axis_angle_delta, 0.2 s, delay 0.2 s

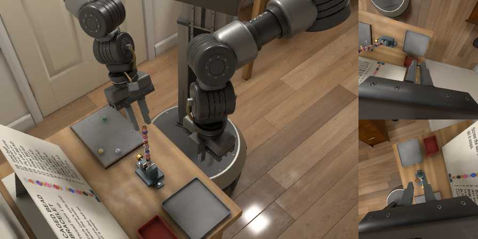R 549 74 241, 19 36 -91, 88 -47 0, 25. L 608 275 277, 0 -1 -100, 40 92 -1, 11. Base. Camera 1091 430 1045, -57 -26 -78, -41 91 0

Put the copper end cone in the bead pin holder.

right position: 0.7 1.3 0.2; rotation: 0.56 -0.83 -0.04 0.3
left position: 0.2 0.6 0.0; rotation: 0.96 -0.25 -0.11 0.2; gripper: 0.0
base: 0.0 0.0 0.0
